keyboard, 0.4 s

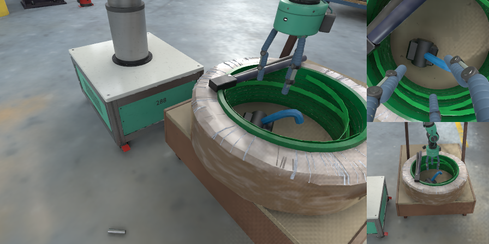R 269 317 545, 1 100 -1, 82 0 57, 81. Camera 814, 1 66 75, 100 -2 0

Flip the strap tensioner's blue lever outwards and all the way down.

> a6 r67 w3 z45
